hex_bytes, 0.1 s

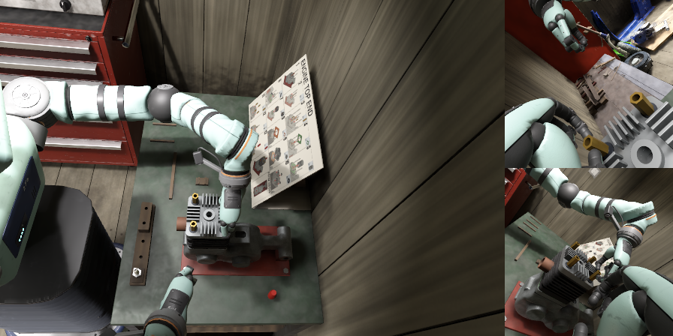R -40 715 147, 7 98 20, 34 -21 92, 14, tips 14 20 91, 14 58 92, 6 36 62. L 38 748 301, 0 100 -4, -5 4 100, 6, tips 15 -26 90, 15 -53 94, 6 -37 54. Base. Camera 1797, 11 85 52, 99 -13 0

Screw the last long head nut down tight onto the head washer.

800800800800800800D368008008008008008008008008008018068087F37DD55BD9F7F381980D7F37C37FF800800832800800800
